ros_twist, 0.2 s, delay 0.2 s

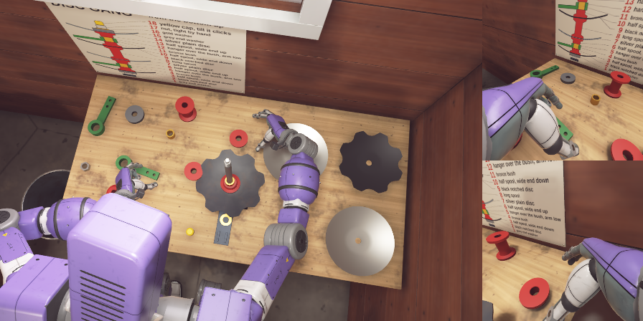R 661 -188 83, -11 56 -82, 98 19 0, 96, tips 15 -12 123, 24 106 124, 7 106 126, -10 40 66. L 445 144 113, 39 -41 -82, -65 -76 8, 45, tips 15 -6 124, 15 -88 125, 7 -43 74, -10 -40 66. Base. Camera 219 -202 1349, 25 4 -97, 17 -99 0

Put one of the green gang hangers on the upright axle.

right_twist: {linear: {x: 0.000, y: 0.000, z: 0.000}, angular: {x: 0.00, y: 0.00, z: 0.00}}
right_gripper: {position: 0.096}
right_thumb: {thumb_x: 0.000, thumb_y: 0.000, thumb_z: 0.000}
right_index: {index_x: 0.000, index_y: 0.000, index_z: 0.000}
right_middle: {middle_x: 0.000, middle_y: 0.000, middle_z: 0.000}
right_ring: {ring_x: 0.000, ring_y: 0.000, ring_z: 0.000}
left_twist: {linear: {x: -0.019, y: 0.195, z: -0.053}, angular: {x: -0.01, y: -0.01, z: 0.73}}
left_gripper: {position: 0.045}
left_thumb: {thumb_x: 0.000, thumb_y: 0.000, thumb_z: 0.000}
left_index: {index_x: 0.000, index_y: 0.000, index_z: 0.000}
left_middle: {middle_x: 0.000, middle_y: 0.000, middle_z: 0.000}
left_ring: {ring_x: 0.000, ring_y: 0.000, ring_z: 0.000}
cmd_vel: {linear: {x: 0.000, y: 0.000}, angular: {z: 0.00}}
